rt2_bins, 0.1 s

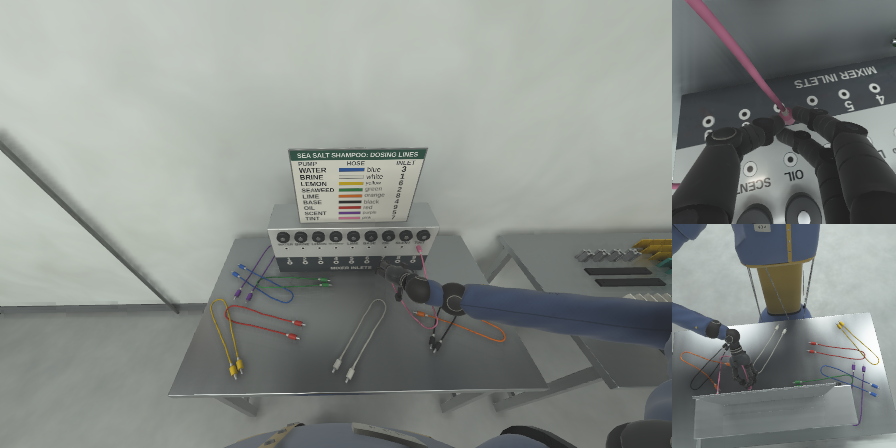R 693 -226 982, 77 13 -62, 4 97 26, 0, tips 0 -11 175, 15 19 179, -15 0 174. Base. Camera 138 -9 1749, 73 -1 -68, -1 -100 0

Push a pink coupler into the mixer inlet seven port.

0 129 126 119 128 129 118 255 128 129 127 128 127 127 128 128 128 128 128 128
